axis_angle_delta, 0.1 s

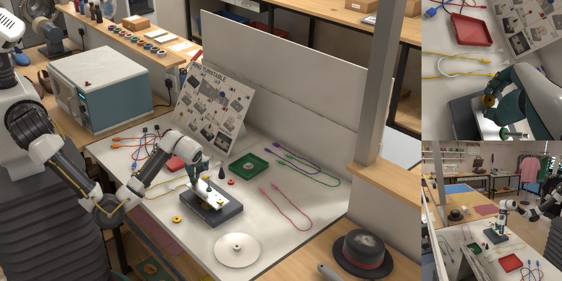R 482 -272 948, -1 -1 -100, 63 77 -1, 18, tips 14 30 124, 24 62 125, 6 63 124, -10 41 57, -21 41 52. Camera -88 -1423 1955, 41 73 -55, 86 -51 -5

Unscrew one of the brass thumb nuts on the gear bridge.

position: 0.1 0.1 0.1; rotation: 0.03 0.01 1.00 25.0; gripper: 0.3; thumb: 0.0 0.7 -0.2; index: -0.1 -0.4 -0.2; middle: 0.0 -0.2 -0.1; ring: 0.0 0.1 -0.1; little: 0.0 0.0 0.0
